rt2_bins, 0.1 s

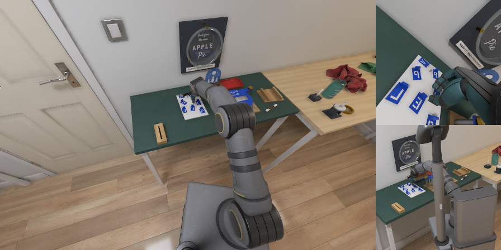R 640 221 867, 0 0 -100, 99 16 0, 15, tips 12 26 105, 20 53 106, 5 53 105. Base. Camera 13 169 1460, 59 8 -80, 13 -99 0

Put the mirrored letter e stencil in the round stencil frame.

0 128 128 128 128 128 128 206 128 128 128 128 128 128 128 128 128 128 128 128
